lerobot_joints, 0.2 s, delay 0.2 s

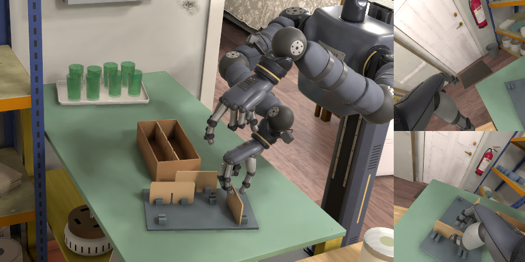R joints 77 -14 -91 69 34 -85 109, 562 204 883, 14 21 -97, 95 -30 8, 18, tips 15 30 124, 23 63 125, 6 63 125, -10 40 65, -22 39 59. L joints 96 37 -58 56 64 -86 13, 707 345 1154, 0 0 -100, -100 0 0, 96, tips 15 12 123, 23 -106 124, 6 -106 125, -10 -40 67, -22 -39 60. Torso joints 651. Base. Camera 1432 1296 1771, -49 -74 -46, -85 51 9
{"right_j1.pos": 76.8, "right_j2.pos": -14.1, "right_j3.pos": -91.2, "right_j4.pos": 69.1, "right_j5.pos": 33.9, "right_j6.pos": -84.5, "right_j7.pos": 108.9, "right_grip.pos": 18, "right_thumb_x.pos": 15.1, "right_thumb_y.pos": 30.4, "right_thumb_z.pos": 124.3, "right_index_x.pos": 23.4, "right_index_y.pos": 62.7, "right_index_z.pos": 125.1, "right_middle_x.pos": 6.4, "right_middle_y.pos": 63.4, "right_middle_z.pos": 125.3, "right_ring_x.pos": -9.7, "right_ring_y.pos": 40.3, "right_ring_z.pos": 65.5, "right_little_x.pos": -21.6, "right_little_y.pos": 39.3, "right_little_z.pos": 59.2, "left_j1.pos": 96.2, "left_j2.pos": 37.2, "left_j3.pos": -58.3, "left_j4.pos": 56.1, "left_j5.pos": 63.5, "left_j6.pos": -86.0, "left_j7.pos": 13.0, "left_grip.pos": 100, "left_thumb_x.pos": 15.2, "left_thumb_y.pos": 12.3, "left_thumb_z.pos": 123.0, "left_index_x.pos": 23.2, "left_index_y.pos": -105.6, "left_index_z.pos": 124.3, "left_middle_x.pos": 6.0, "left_middle_y.pos": -106.2, "left_middle_z.pos": 125.3, "left_ring_x.pos": -9.9, "left_ring_y.pos": -40.3, "left_ring_z.pos": 66.6, "left_little_x.pos": -21.6, "left_little_y.pos": -38.9, "left_little_z.pos": 59.5, "t1.pos": 651.2, "forward.pos": 0.0, "left.pos": 0.0, "turn_left.pos": 0.0}

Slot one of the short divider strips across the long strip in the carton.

{"right_j1.pos": 75.4, "right_j2.pos": -14.3, "right_j3.pos": -92.0, "right_j4.pos": 68.2, "right_j5.pos": 32.7, "right_j6.pos": -83.3, "right_j7.pos": 109.4, "right_grip.pos": 5, "right_thumb_x.pos": 15.2, "right_thumb_y.pos": 37.2, "right_thumb_z.pos": 124.3, "right_index_x.pos": 23.4, "right_index_y.pos": 56.5, "right_index_z.pos": 125.2, "right_middle_x.pos": 6.5, "right_middle_y.pos": 55.3, "right_middle_z.pos": 125.4, "right_ring_x.pos": -9.8, "right_ring_y.pos": 40.8, "right_ring_z.pos": 65.0, "right_little_x.pos": -21.4, "right_little_y.pos": 39.3, "right_little_z.pos": 58.9, "left_j1.pos": 96.2, "left_j2.pos": 37.2, "left_j3.pos": -58.3, "left_j4.pos": 56.1, "left_j5.pos": 63.6, "left_j6.pos": -86.0, "left_j7.pos": 13.1, "left_grip.pos": 100, "left_thumb_x.pos": 15.1, "left_thumb_y.pos": 12.0, "left_thumb_z.pos": 123.1, "left_index_x.pos": 23.1, "left_index_y.pos": -105.7, "left_index_z.pos": 124.2, "left_middle_x.pos": 6.0, "left_middle_y.pos": -106.2, "left_middle_z.pos": 125.3, "left_ring_x.pos": -9.9, "left_ring_y.pos": -40.4, "left_ring_z.pos": 66.4, "left_little_x.pos": -21.5, "left_little_y.pos": -38.9, "left_little_z.pos": 59.5, "t1.pos": 651.2, "forward.pos": -0.2, "left.pos": 0.0, "turn_left.pos": 0.0}
